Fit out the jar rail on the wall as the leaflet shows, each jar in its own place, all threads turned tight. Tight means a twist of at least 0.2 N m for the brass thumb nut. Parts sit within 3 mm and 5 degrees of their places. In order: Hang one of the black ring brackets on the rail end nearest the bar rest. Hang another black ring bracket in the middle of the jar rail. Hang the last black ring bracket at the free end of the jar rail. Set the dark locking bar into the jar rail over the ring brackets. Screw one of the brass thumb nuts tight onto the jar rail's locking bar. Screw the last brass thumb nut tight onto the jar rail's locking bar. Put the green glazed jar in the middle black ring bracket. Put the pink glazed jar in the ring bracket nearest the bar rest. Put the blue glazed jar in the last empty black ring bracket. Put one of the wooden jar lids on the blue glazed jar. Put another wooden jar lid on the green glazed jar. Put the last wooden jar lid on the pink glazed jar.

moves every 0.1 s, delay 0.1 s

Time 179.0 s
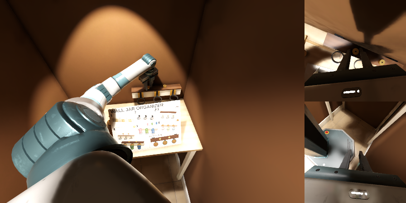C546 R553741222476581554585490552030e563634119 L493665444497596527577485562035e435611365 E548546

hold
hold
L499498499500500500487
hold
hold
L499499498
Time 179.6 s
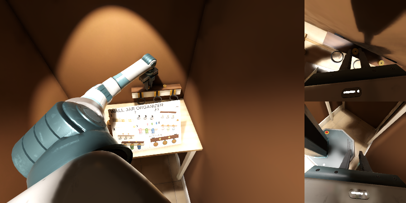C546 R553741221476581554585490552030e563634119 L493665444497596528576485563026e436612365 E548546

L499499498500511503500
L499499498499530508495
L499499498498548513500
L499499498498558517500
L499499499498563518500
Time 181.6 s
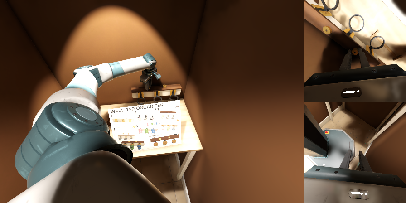C546 R553741221476581554585490552030e563634119 L493665444497596528438520424026e428591373 E548546

hold
L500499499500500500500
L500499499501489497500
L500498499502470491500
L500499498502452486500
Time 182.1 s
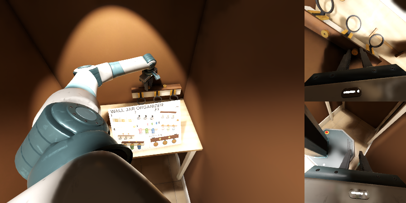C546 R553741222476581554585490552030e563634119 L493665444497596527435519426035e428591374 E548546

L500499498502441483500e502508497
L500499499502437482500
L500499499502436482500
L500499499502435482500
L500499499502435481500
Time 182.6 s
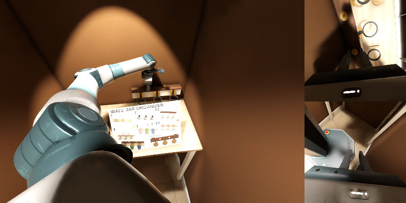C546 R553742222476581554585490552030e563634119 L493665444497596527508528404035e429594372 E548546

L499498499503435482500
L499498499503435482500
L500499498503435482500
L500499499502435481500
L500499499502435481500
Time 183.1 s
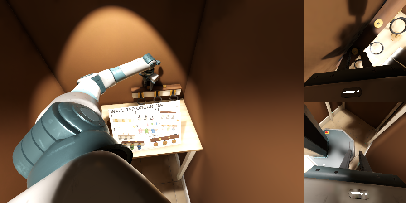C546 R553742222476581554585490552030e563634119 L493665444497596528585517450035e430600370 E548546

L499498499502435481500
L499499498502435482500e509519493
L499499499503435482500
L500499498502446485500
L500499499502465490500
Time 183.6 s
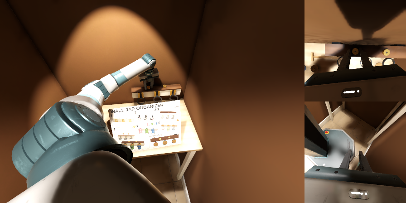C546 R553741222476581554585490552030e563634119 L493665444497596527593492537035e433608367 E548546

hold
hold
hold
hold
hold
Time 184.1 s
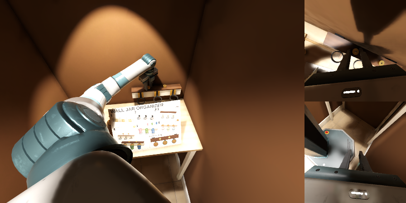C546 R553741222476581554585490552030e563634119 L493665444497596528576484563035e435611366 E548546

L500499498500500500487
hold
L499499498
hold
L499499498499511503495
L499499498499530509500
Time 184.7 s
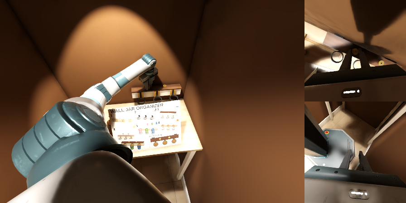C546 R553741221476581554585490552030e563634119 L493664444497596528576484563026e435611366 E548546

L499499498498548514500
L499499498498559517500
L499500498498563518500
L499499499498564518500
L499499498498564519500
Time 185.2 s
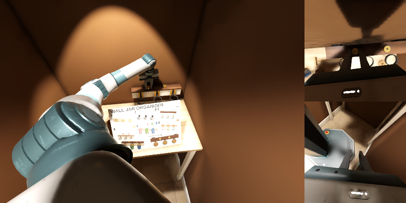C546 R553741222476581554585490552030e563634119 L493665444497596528600500509025e432605368 E548546

L499498498498564520500
L500498498498565520500
L500498498498565520500
L500498498498565519500
L500499498499565519500
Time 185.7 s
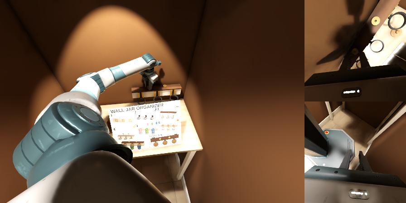C546 R553741222476581554585490552030e563634119 L493665444497596527566522428026e430598371 E548546

L500499498499565519500
L500499498499565519500
L500499497498565519500
L500499497497565519500
L500499497498555516500
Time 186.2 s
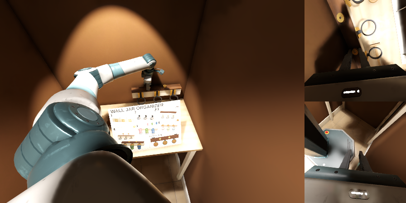C546 R553741222476581554585490552030e563634119 L493664444497596528479527406026e428592373 E548546

L500499497499536510500
L500499497499518505510
L500499497499507502509
hold
L500499499500500500500
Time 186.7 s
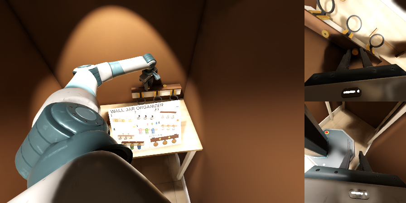C546 R553741222476581554585490552030e563634119 L493665443497596527434518428035e428590374 E548546

L500498500501489497500
L500498500502470491500
L500499499502452486500
L500499498502441483500
L500499498502437482500
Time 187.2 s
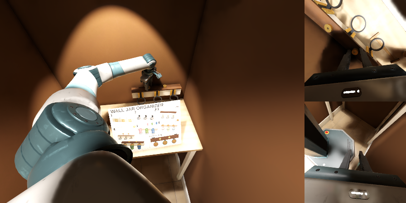C546 R553741222476581554585490552030e563634119 L493665444497596528455523414035e428591373 E548546

L500499499502436482500e504510497
L499499499502435482500
L500499499502435482500
L499499499503435482500
L500499498503435482500
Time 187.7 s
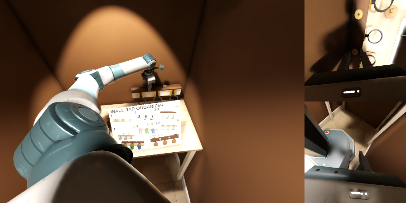C546 R553742222476581554585490552030e563634119 L493665444497596527544526414035e429596372 E548546

L500499499503435481500
L500499499502435481500
L499499499502435481500
L499499498502435482500
L499498499502435482500
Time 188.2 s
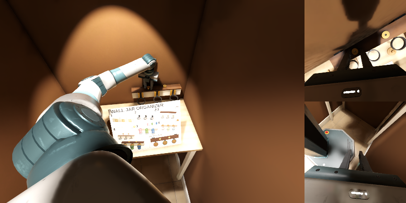C546 R553742222476581554585490552030e563634119 L493665444497596527598508484035e431603369 E548546

L500499498502435482500
L500498498502446485500
L500499498502465490500
hold
hold
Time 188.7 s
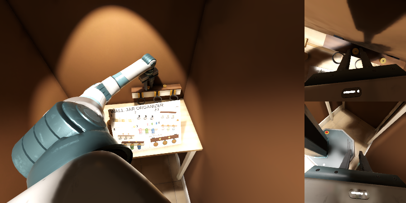C546 R553742222476581554585490552030e563634119 L493665443497596527580486559035e435611366 E548546

hold
hold
hold
L500499499500500500487
hold
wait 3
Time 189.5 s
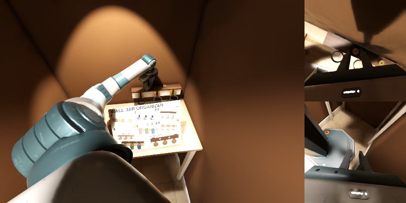C546 R553742222476581554585490552030e563634119 L493665444497596528576484563035e435611366 E548546

hold
hold
hold
L499499498500508503495
L499499498499522507500
L499499498499536510500e492485507
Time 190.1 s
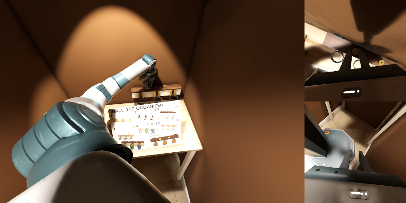C546 R553742222476581554585490552030e563634119 L493665444497596528579485560026e435611366 E548546

L499499499498544512500
L499499499498539511500
L499499499499525508500
L499499499500512504510
hold
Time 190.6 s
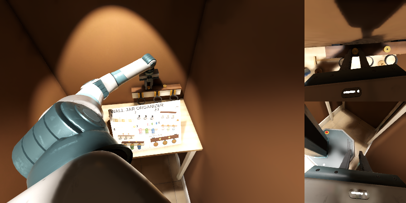C546 R553742222476581554585490552030e563634119 L493665444497596527599498517025e432606368 E548546

hold
hold
L500498499500493498500
L500498499501479494500
L500499499501467490500
L500499498502459488500
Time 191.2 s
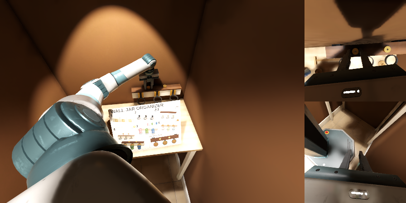C546 R553742222476581554585490552030e563634119 L493665444497596527597497522035e433606368 E548546

L499499498502463493500
L500500498501475501500
L500500498500487509500
L501500498499494513500
L501499498500497512500
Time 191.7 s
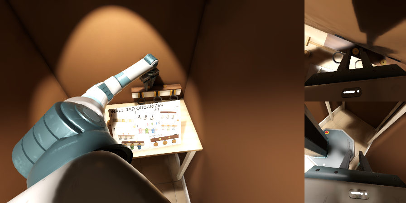C546 R553742222476581554585490552030e563634119 L493665443491596527579491560035e438610367 E548546

L500499499500499508500
hold
hold
hold
L500498499
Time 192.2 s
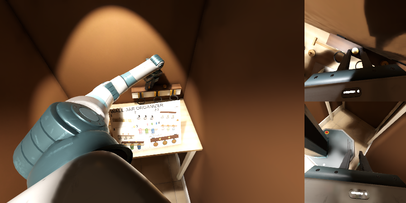C546 R552742222476581554585490552030e563634119 L493665443480594526578500562035e444610369 E548546

L500498499500500500465
hold
hold
hold
L499499498500504500500
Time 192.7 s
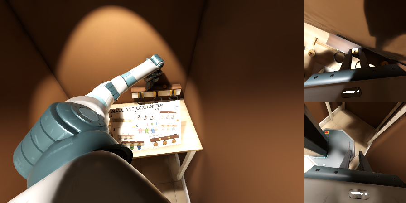C546 R552742221476581554585490552030e563634119 L493665443480594526578500562024e444610369 E548546

L499499498500511500500
L499499498500518500500
L499499498500522500500
L499499498500524500500e477491499
L499499498500524500500
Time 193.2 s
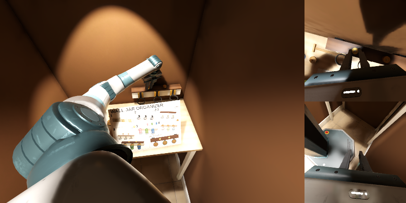C546 R552742221476581554585490552030e563634119 L493665443485594529589500546024e440609368 E548546

L499499498500524500500
L499499498500525500500
L499499498500525500500
L499498498500526500500
L499498498500526500500
